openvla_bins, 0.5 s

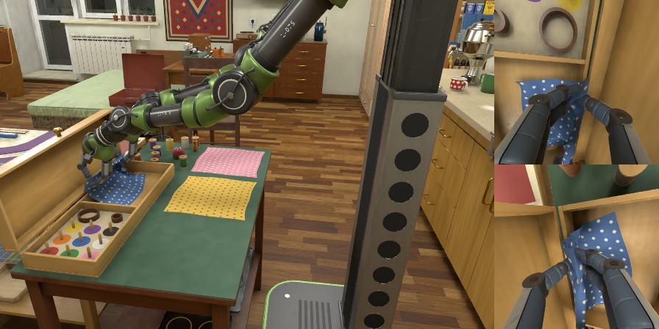R -431 -15 1276, -29 85 44, 94 34 -3, 0, tips 0 -7 145, 12 3 146, -12 3 147. L -457 49 1110, -30 85 43, -95 -32 -2, 0, tips 0 7 144, 12 -2 146, -12 -4 146. Base. Camera 1371, 1 -91 -42

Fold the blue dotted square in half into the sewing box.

128 128 128 128 126 129 0 128 128 128 128 128 128 128 128 128 128 128 128 128 128 128 0 128 128 128 128 128 128 128 128 128 128 128 128
